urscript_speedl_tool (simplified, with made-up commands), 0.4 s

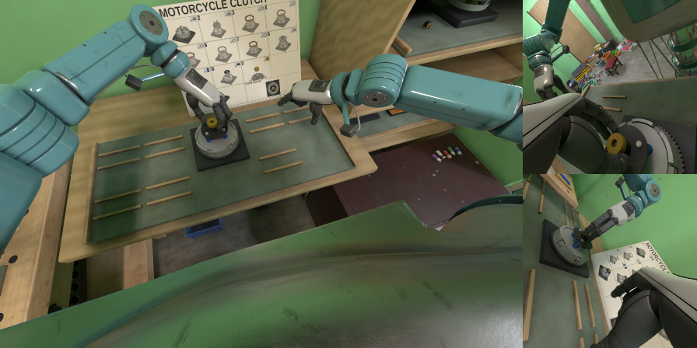R 98 406 403, -10 95 30, -87 -23 44, 64, tips 15 -7 124, 15 100 125, 7 44 74. L -133 411 374, -1 100 0, -95 -1 31, 32, tips 16 -23 125, 24 -70 125, 6 -70 125. Base. Camera 531, 0 89 46, 100 0 0

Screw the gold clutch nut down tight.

right: speedl(in_tool([0.000, 0.000, 0.000, 0.00, 0.00, 0.00]), a=5)
right: rq_move(86)
right: set_thumb([0.000, 0.000, 0.000])
right: set_index([0.000, 0.000, 0.000])
right: set_middle([0.000, 0.000, 0.000])
left: speedl(in_tool([0.000, 0.000, 0.002, 0.01, 0.00, -1.59]), a=5)
left: rq_move(166)
left: set_thumb([-0.002, 0.001, 0.000])
left: set_index([0.000, 0.000, 0.000])
left: set_middle([0.000, 0.000, 0.000])
set_base([0.000, 0.000, 0.000])
